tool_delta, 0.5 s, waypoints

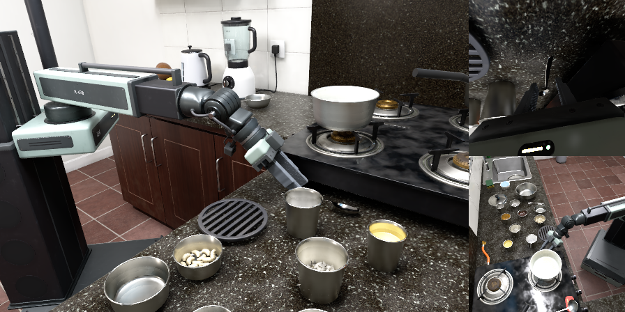R 133 389 676, 66 72 -22, 32 -1 95, 40. Camera 429, -2 41 91, 100 5 0

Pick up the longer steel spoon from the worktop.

R519500520
